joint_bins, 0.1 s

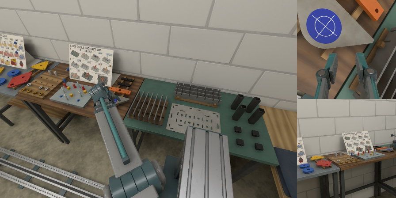R joints 45 90 13 16 -26 -70 5, 384 -469 93, -4 -53 -84, -71 -58 40, 31. Torso joints 674. Base. Camera -21 93 786, 20 -67 -72, -96 -29 0

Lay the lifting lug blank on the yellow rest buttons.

123 123 127 127 115 134 130 82 128 128 128 128
